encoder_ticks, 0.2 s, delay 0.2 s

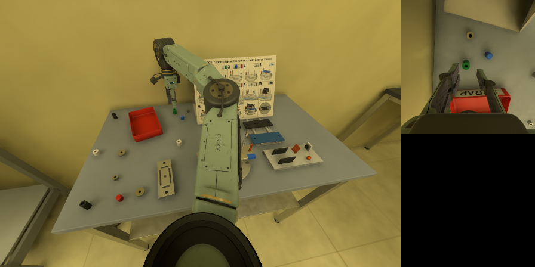R joints 13 107 -93 54 -74 98 -73, 857 166 930, -1 1 -100, -91 -41 1, 38. Torso joints 598. Base. Head 2 45. Camera 237 3 1329, 70 2 -71, 3 -100 0
2197,3262,994,2658,1204,3164,1220,38,598,0,0,2048,2068,2565

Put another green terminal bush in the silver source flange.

2196,3252,988,2661,1193,3146,1226,38,598,0,0,2048,2068,2565
